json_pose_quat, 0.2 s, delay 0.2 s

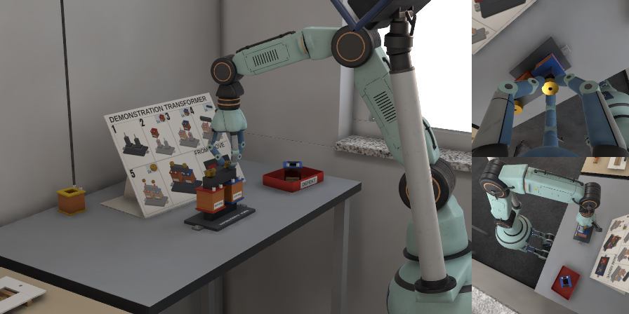R 494 38 146, 0 0 -100, -95 -30 0, 21, tips 0 -19 145, 17 7 146, -16 10 146. Base. Camera -474 1721 717, 47 -84 -28, -87 -49 -1
{"arm": {"position": [0.494, 0.038, 0.146], "rotation": [0.002, 0.806, -0.592, 0.001], "gripper": 0.021, "thumb": [0.000, -0.019, 0.145], "index": [0.017, 0.007, 0.146], "middle": [-0.016, 0.010, 0.146]}, "base": [0.000, 0.000, 0.000]}

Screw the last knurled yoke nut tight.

{"arm": {"position": [0.494, 0.040, 0.146], "rotation": [0.002, 0.908, -0.418, 0.001], "gripper": 0.031, "thumb": [0.000, -0.024, 0.146], "index": [0.022, 0.010, 0.147], "middle": [-0.021, 0.013, 0.146]}}
